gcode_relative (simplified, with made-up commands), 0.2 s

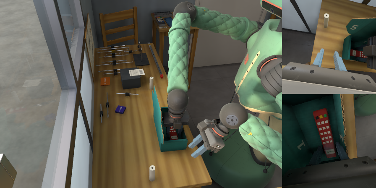R 530 456 809, 1 0 -100, -96 -28 0, 44. L 451 606 899, 52 13 -84, 25 -97 0, 32. Camera 549 1139 1601, 15 -76 -64, -98 -17 -2

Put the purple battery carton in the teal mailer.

T1 G91 G1 X0.1 Y-0.6 Z44.9
